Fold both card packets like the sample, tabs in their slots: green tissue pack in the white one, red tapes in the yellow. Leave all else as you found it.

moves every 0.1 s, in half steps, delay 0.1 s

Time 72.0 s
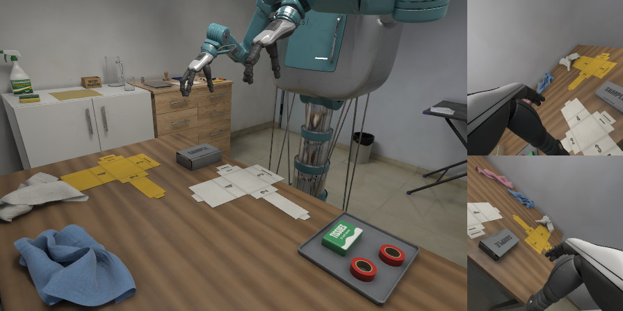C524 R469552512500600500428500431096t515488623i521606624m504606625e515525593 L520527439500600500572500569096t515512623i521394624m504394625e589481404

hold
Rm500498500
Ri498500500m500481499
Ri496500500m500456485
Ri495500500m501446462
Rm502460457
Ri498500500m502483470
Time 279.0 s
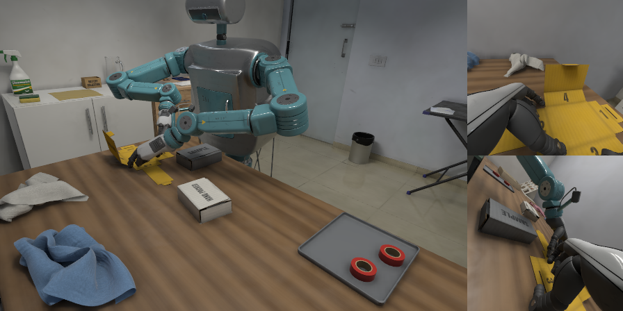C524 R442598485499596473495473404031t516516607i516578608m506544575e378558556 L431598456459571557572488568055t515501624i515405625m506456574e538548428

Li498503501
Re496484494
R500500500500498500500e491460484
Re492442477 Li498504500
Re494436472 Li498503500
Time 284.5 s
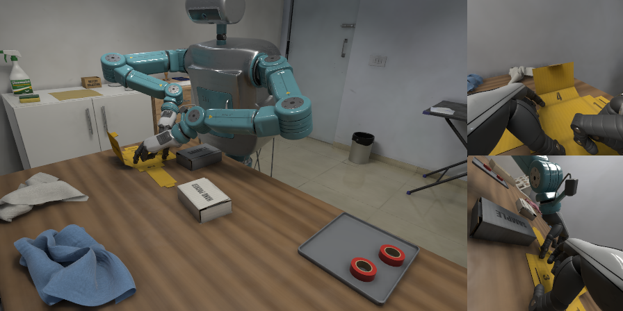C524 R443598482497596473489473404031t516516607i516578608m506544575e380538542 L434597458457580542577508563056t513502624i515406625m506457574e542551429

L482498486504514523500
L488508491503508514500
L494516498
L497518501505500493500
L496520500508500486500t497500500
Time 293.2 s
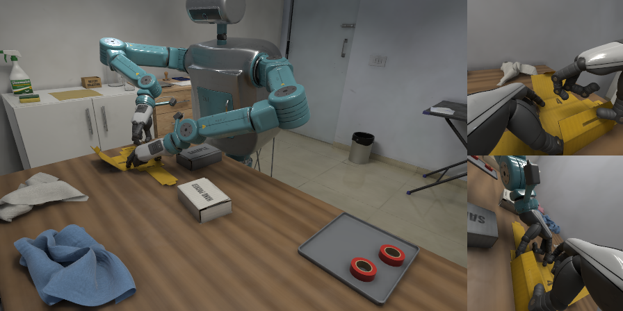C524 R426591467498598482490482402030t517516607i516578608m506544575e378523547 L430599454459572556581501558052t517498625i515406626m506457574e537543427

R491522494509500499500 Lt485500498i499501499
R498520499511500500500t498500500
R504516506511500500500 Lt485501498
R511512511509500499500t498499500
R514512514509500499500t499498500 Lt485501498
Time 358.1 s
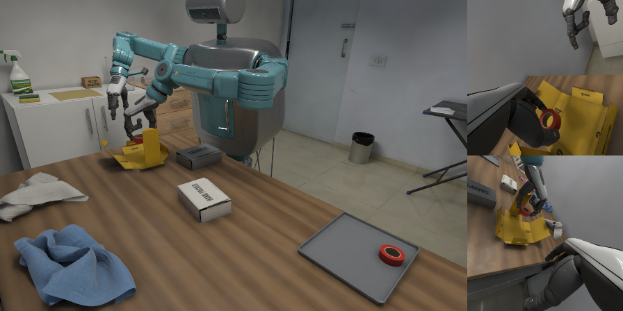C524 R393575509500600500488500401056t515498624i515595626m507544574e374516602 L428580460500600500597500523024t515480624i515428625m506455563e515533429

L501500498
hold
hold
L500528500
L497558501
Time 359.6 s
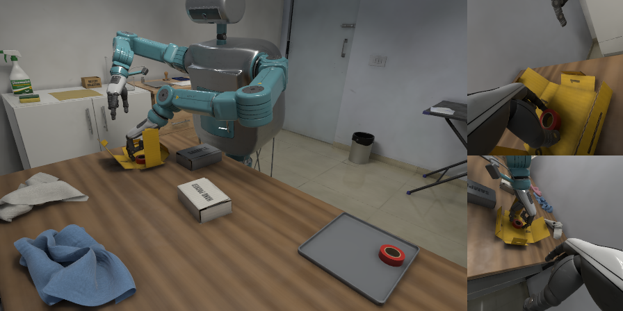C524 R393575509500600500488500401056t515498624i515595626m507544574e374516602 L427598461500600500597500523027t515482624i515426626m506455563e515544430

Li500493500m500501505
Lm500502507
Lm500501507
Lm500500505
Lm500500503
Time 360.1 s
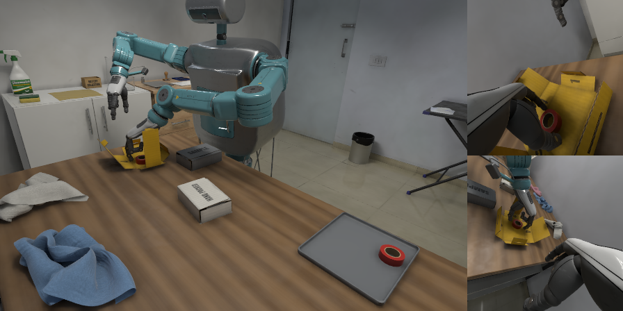C524 R393575509500600500488500401056t515498624i515595626m507544574e374516602 L427598461500600500597500523036t514488624i515418626m506457570e515544430

Lm500500502
hold
hold
L500470500
L500440500t500502500i500498500e497460497
L500412500e498444495
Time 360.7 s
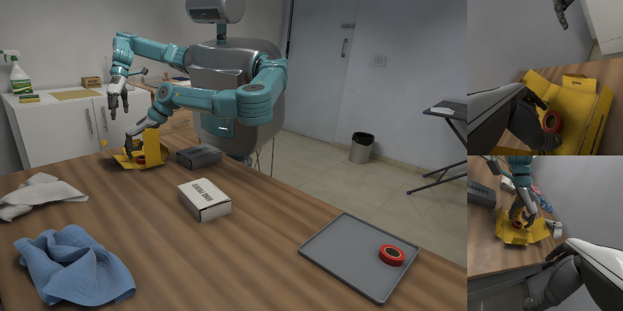C524 R393575509500600500488500401056t515498624i515595626m507544574e374516602 L427594461499600500597500523036t515488624i515418626m506457574e515543430

L500396500e500440496
L506390496e503440497
L517396489e516442498
L546428471498494499500
L574460449500488500500
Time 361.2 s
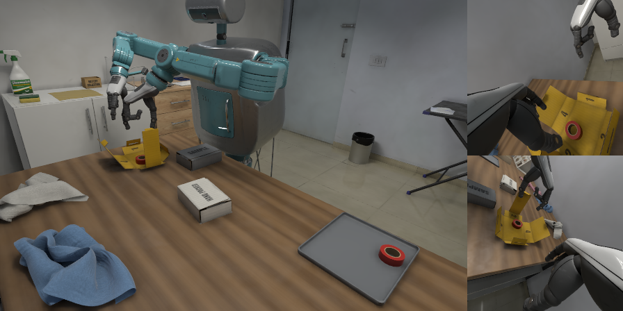C524 R393575509500600500488500401056t515498624i515595626m507544574e374516602 L430567459499600500597501523039t514490624i515416626m506457574e516528428

L591486439500486500500
L593496438500488500500
L593500438501488498500
L593500438501488498500e610502511
L593500438501488498500e609500519
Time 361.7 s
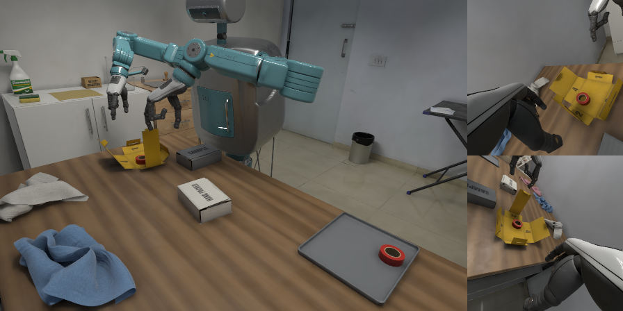C524 R393575509500600500488500401056t515498624i515595626m507544574e374516602 L453564443499600500594501535039t514490624i515416626m506457574e542527426

L592500440500488500500e605502528
L592500440500488500500
L593500438499488497500
L593500438499488497500
L593500438501486498500
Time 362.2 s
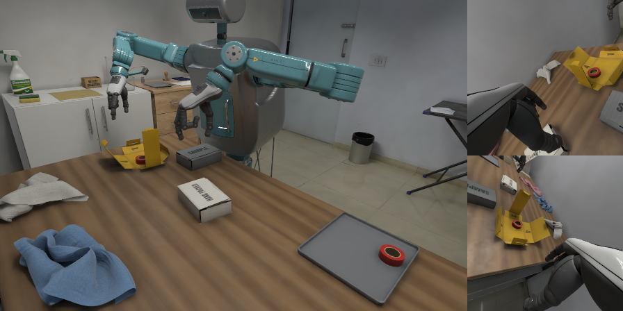C524 R393575509500600500488500401056t515498624i515595626m507544574e374516602 L478564427499600500589501545039t514490624i515416626m506457574e570528434

L593500438500486500500
L593500438500488500500
L593500438500488500500
L593500438501488498500
L593500438499488497500
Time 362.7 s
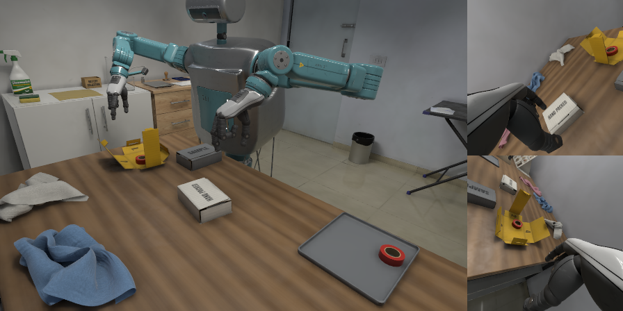C524 R393575509500600500488500401056t515498624i515595626m507544574e374516602 L503564411499600500584501555039t514490624i515416626m506457574e589530448

L593500438498486499500e530506533
L593500438500486500500
L593500438500488500500
L593500438501488498500
L592500440499488497500
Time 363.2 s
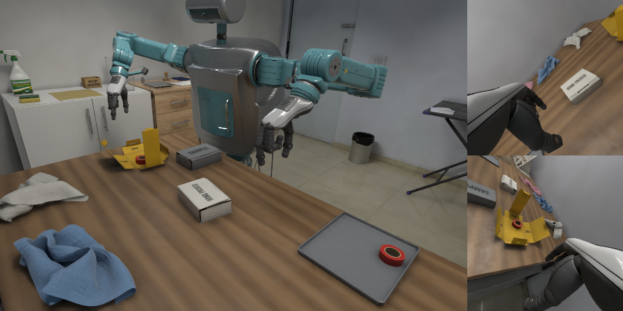C524 R393575509500600500488500401056t515498624i515595626m507544574e374516602 L528564394499600500577501564039t514490624i515416626m506457574e597530457

L592500440498488499500
L593500438498486499500
L593500438500486500500
L591500437501488498500
L593500438499488497500
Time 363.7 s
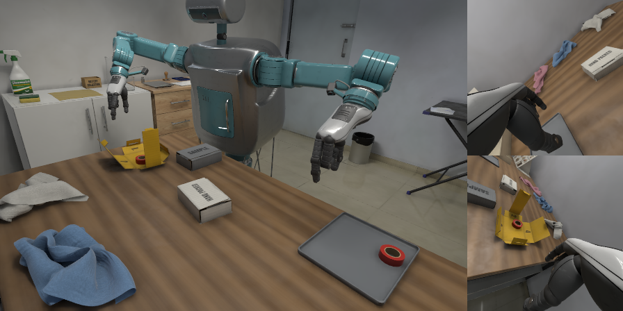C524 R393575509500600500488500401056t515498624i515595626m507544574e374516602 L553564378499600500569500572039t514490624i515416626m506457574e598530459

L593500438498486499500
L593502438498486499500
L588508440500488500500
L574536449501490498500
L556566462499492497500
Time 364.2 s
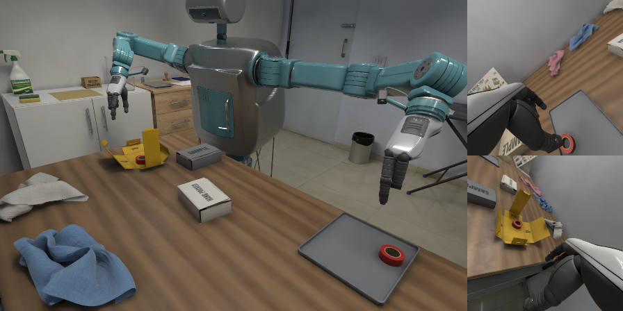C524 R393575509500600500488500401056t515498624i515595626m507544574e374516602 L577566362499600500561501579039t514490624i515416626m506457574e591530450

L532590478
L512596492
L503566499
hold
L500502500
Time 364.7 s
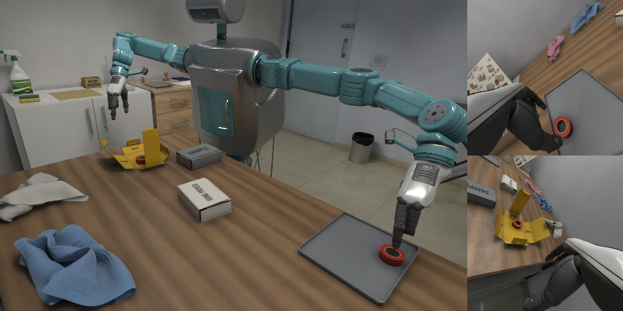C524 R393575509500600500488500401056t515498624i515595626m507544574e374516602 L582585358500600500559500581039t514490624i515416626m506457574e586532446

hold
hold
L500520500
L500540500502498501500
L500546500
L499542497
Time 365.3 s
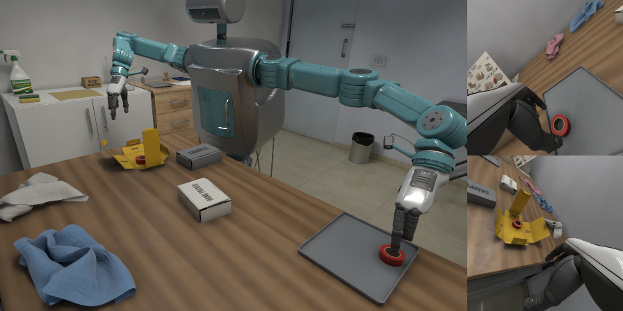C524 R393575509500600500488500401056t515498624i515595626m507544574e374516602 L583589358500600500558500581039t514490624i515416626m506457574e586533445

L500536500
L500532500
L500520500
hold
hold
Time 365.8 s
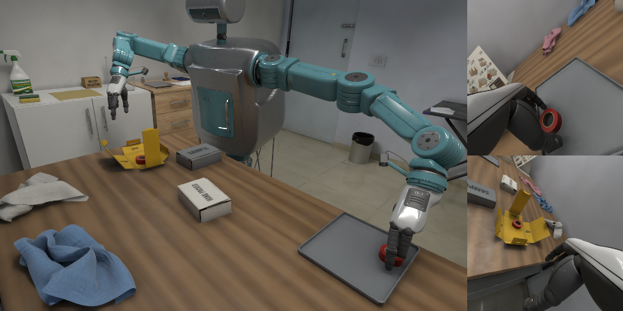C524 R393575509500600500488500401056t515498624i515595626m507544574e374516602 L582598358500600500558500581039t514490624i515416626m506457574e584536443

Lt500497500i500502500
Lt500491500i500508500
Lt500493500i500508500
Lt501495500i501504500
Lt501500500i500502500
Lt500497500i500505500
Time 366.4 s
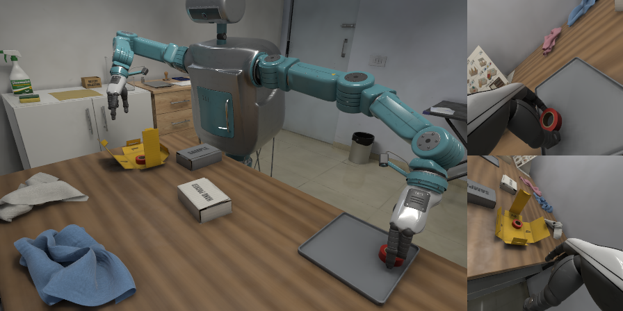C524 R393575509500600500488500401056t515498624i515595626m507544574e374516602 L582598358500600500558500581028t515483624i515424626m506457574e584536443

Lt500497500
Lt500496500
Lt500495500i500506499
Lt501490498i501512497m500500497
Lt501486497i502515496
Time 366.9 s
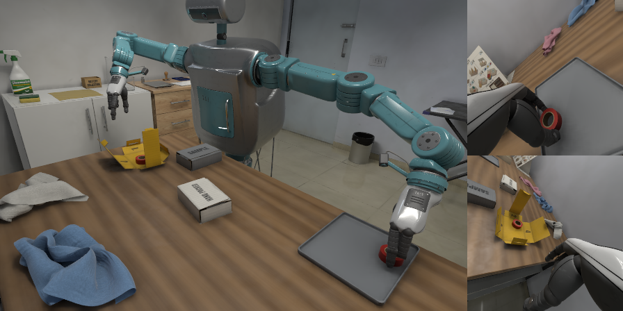C524 R393575509500600500488500401056t515498624i515595626m507544574e374516602 L582598358500600500558500581025t515481625i515427626m506457574e584536443

Lt501487497i502513497m500500497
Lt501486498i502513498m500500497
Lt501485497m500500497
Li501514497m500500497
Lt500487498i501514497m500500497
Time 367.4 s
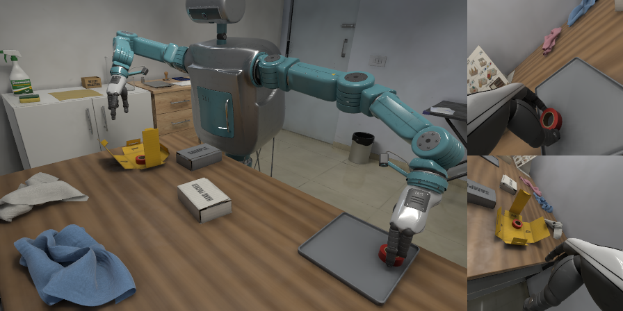C524 R393575509500600500488500401056t515498624i515595626m507544574e374516602 L582598358500600500558500582023t515480624i516428626m506457568e584536443

L500480500t500489498i501512497m500500497
L500444500t500490499i501511498m500500497
L500418500i501510498
L500410500t500490499m500499498
L500408500t500491498i501509498
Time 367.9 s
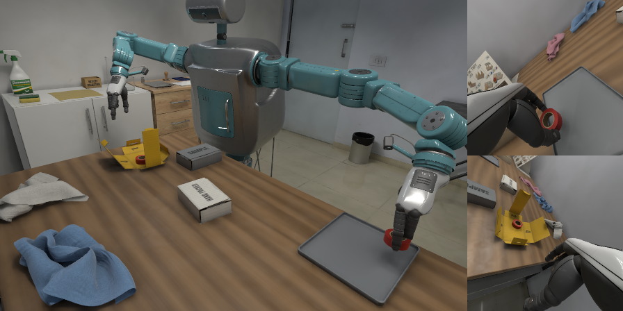C524 R393575509500600500488500401056t515498624i515595626m507544574e374516602 L582585358500600500558500581024t515481625i515428625m506457564e585533445

L497408501i501508499m500499499
L486414508500502500500m500499499
L468424522500506500500t500490499i501509499
L447444535501510498500i502511498
L428468551500512500500
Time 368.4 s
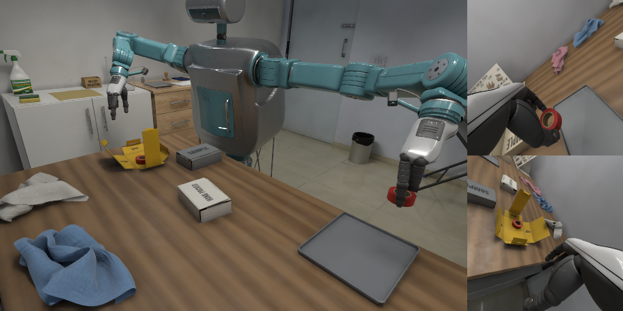C524 R393575509500600500488500401056t515498624i515595626m507544574e374516602 L578563361500600500560500580025t515481624i515427626m506455563e587529447

L415488559500516500500t501491499i501509498
L411498564502516501500t501492499i501508499e532506534
L409500563501516503500i501507499
L409500563501516503500m500500501
L409502563502516501500t500493499i500507499
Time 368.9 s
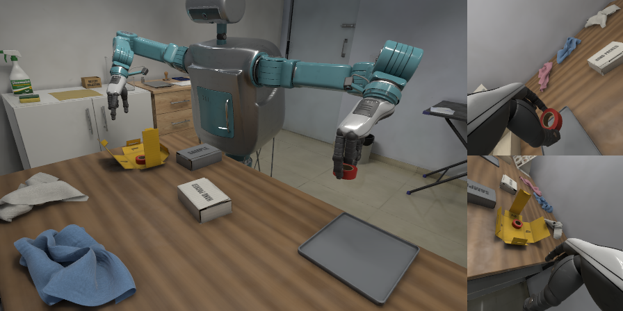C524 R393575509500600500488500401056t515498624i515595626m507544574e374516602 L556560376501600500570500571025t515481625i516428626m506455562e596530456

L409502563501516503500
L409502561501516503500
L411500562502516501500i501506499m500501501
L411500562502518501500t501494499
L411500564501516503500m500501502
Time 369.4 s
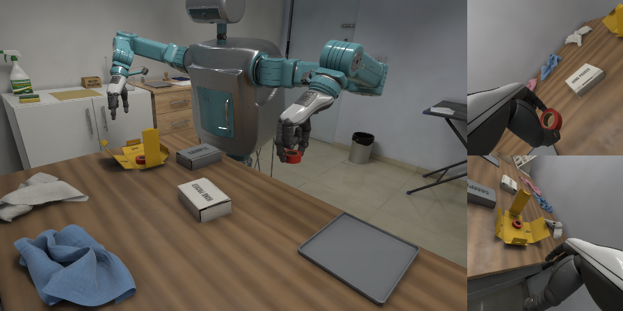C524 R393575509500600500488500401056t515498624i515595626m507544574e374516602 L532560393501600500580499560025t515481624i515427626m506455564e598529459

L409500563501516503500t500494499
L409500561500516500500t500493499i500507499m500500501
L411500562500516500500t500492499m500499500
L411500562502516501500i500508499m500499499
L411500562502516501500
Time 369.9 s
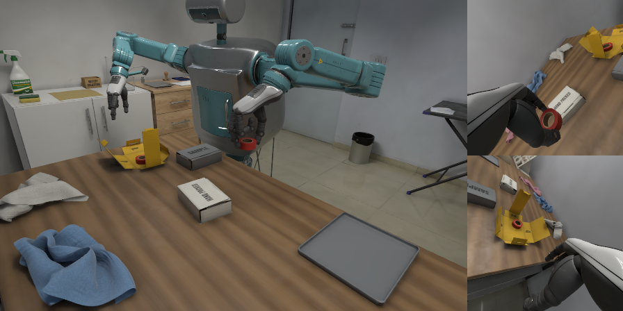C524 R393575509500600500488500401056t515498624i515595626m507544574e374516602 L508561410500600500588500548025t515481624i515427626m506456565e593529452

L411500562500516500500t500493499i501507499m500500499
L411500562499516502500t500494499i501506499
L411500562501516503500t500495499i501505499m500501501e435496451
L411500562502516501500t500496499i501504499m500501502
L411498562500514500500m500500503
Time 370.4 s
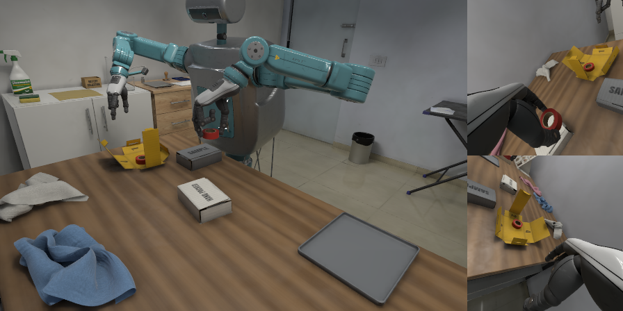C524 R393575509500600500488500401056t515498624i515595626m507544574e374516602 L484561426500600500594500535025t515482624i515427626m506456565e579530440

L411500562500514500500t500492499i501507499
L409500561499516502500t500489499i501511498m500500499
L409500563499516502500t500487498i501513497m500500497e404492466
L411500564500516500500
L411498562500516500500t500489498i501511498m500499498
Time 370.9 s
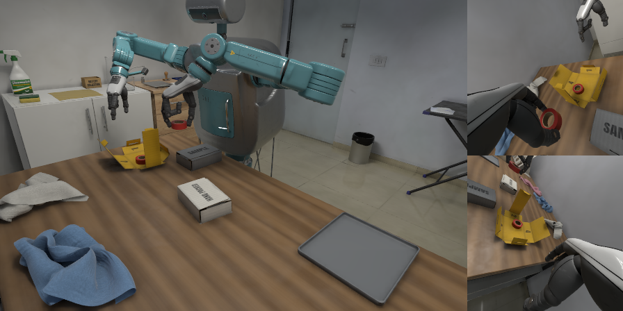C524 R393575509500600500488500401056t515498624i515595626m507544574e374516602 L461561442500600500598500522024t515481624i515428625m506456565e555529429

L411500562502516501500t500490498
L411500562501516503500i502510498
L411500562499516502500m500500499e399492505
L411500562499514502500t500491499i501509499e398492514
L411502562499514502500t500490499e402494520
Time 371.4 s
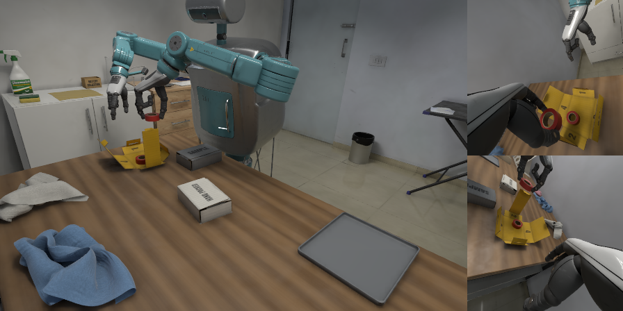C524 R393575509500600500488500401056t515498624i515595626m507544574e374516602 L437560459500600500600500507025t515481624i515428625m506455563e527527427

L420520557502514501500i501510498e411506523
L432544548502512501500
L453572533499508502500t500493499i501508498
L479594515499504502500t501493499i501506499m500500501
L497582503
